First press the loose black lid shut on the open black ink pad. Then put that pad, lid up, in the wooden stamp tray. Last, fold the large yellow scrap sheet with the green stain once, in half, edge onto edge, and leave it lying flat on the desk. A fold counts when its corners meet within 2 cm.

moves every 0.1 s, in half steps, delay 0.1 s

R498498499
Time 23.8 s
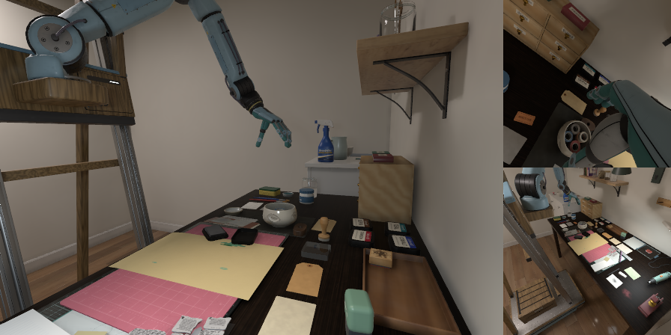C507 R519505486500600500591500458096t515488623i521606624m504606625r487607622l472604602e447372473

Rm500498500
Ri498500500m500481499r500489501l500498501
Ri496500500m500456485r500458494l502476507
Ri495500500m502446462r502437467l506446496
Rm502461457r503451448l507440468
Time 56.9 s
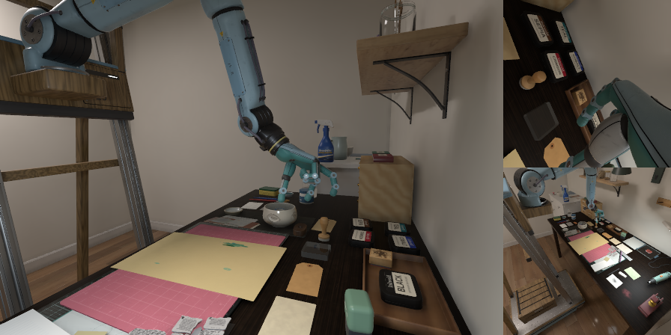C507 R531536406504594465600497502080t520486622i521550623m505611617r490540566l478540560e469399407

R449520497453420510500m500504501e515506572
R444516501453416512500m500505501e512504575
R438512502454412515500m500505500e511504582
R433508503456410519500m500505500e507500587
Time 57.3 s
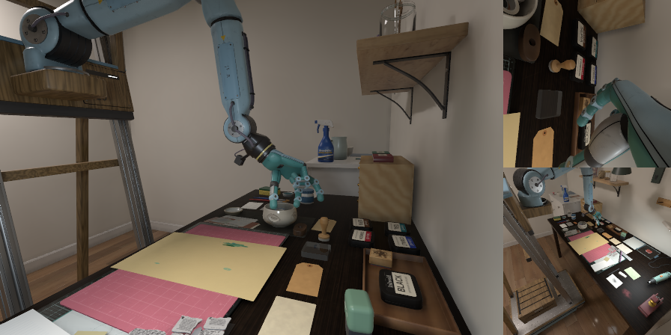C507 R525539405518583447590507543083t520486622i521550623m505618618r490540566l478540560e471399418

R426504503460410521500m499505500e505502590
R418500503462410525500m499505500e501500592
R410498505465408527500m500505499e500504591
R401496511468408529500m500505499e496502589
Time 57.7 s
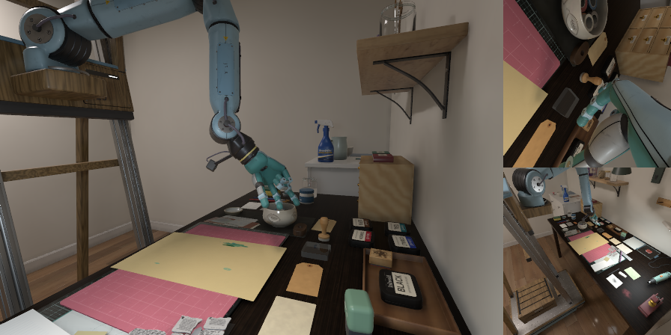C507 R513540405540572443553532578087t520485622i521550623m504625618r490540566l478540560e472399432

R392496517473410533500m500505499e494506585
R385496525481412536500m500505499e492508584
R376496528486414539500m500505499e491512583
R367494530491418542500m500505499e489514582
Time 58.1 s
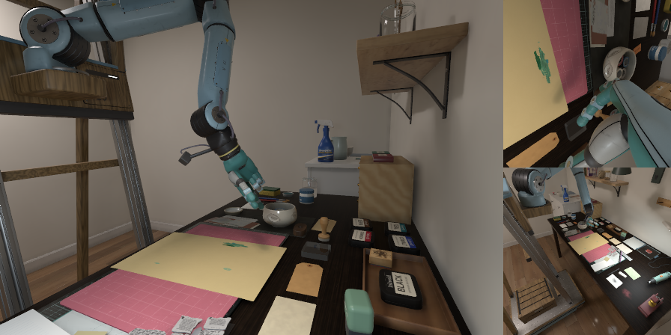C507 R497539409553573456504549587091t520485622i521550623m504632616r490540566l478540560e471400445

R361490528495422544500m500505498e487514580
R359484524497428544500m500505497e486514575
R360478520499434545500m500505497e485514567
R361472514501440546500m500504498e483514568
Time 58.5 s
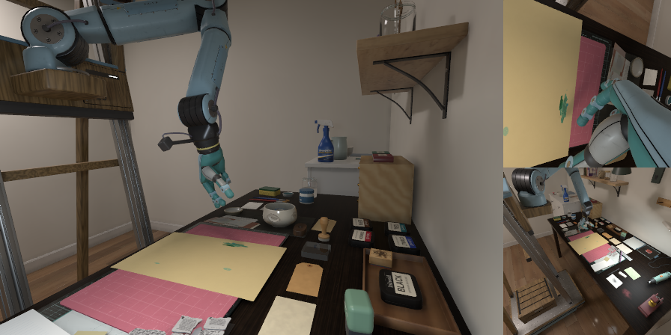C507 R476538413550583476458547577094t520485622i521550623m504639613r490540566l478540560e469402458

R367466508503444545500e485512559
R376460502502450544500e483512558
R386458499503456543500e483512554
R395456495502462540500e484512549
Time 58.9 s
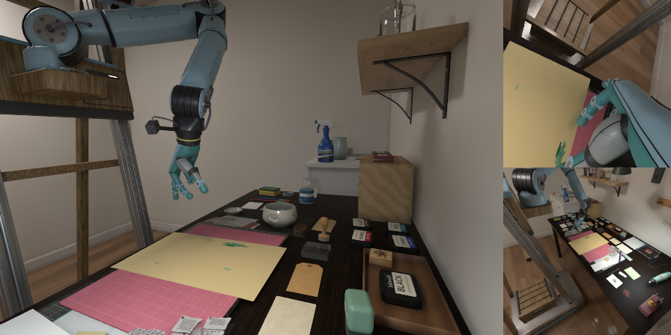C507 R458534415536593488430535562095t520485622i521550623m504642612r490540566l478540560e467404468

R408456494503468535500e485514545
R421458493502474530500e486514536
R435464493502480526500
R448468495500484522500
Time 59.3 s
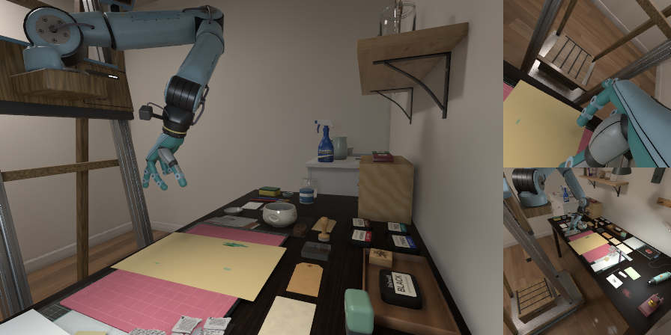C507 R442527415519598495414519547095t520485622i521550623m504642612r490540566l478540560e464406475

R462476496501488517500
R473482497
hold
R493496500501498503500
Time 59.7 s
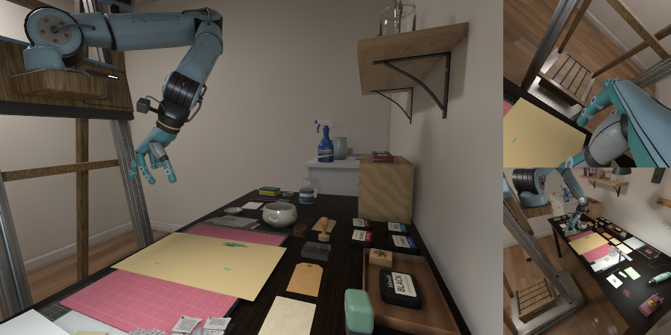C507 R434523414509600496409509540095t520485622i521550623m504642612r490540566l478540560e463406478

R497498501
hold
hold
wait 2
R498500499
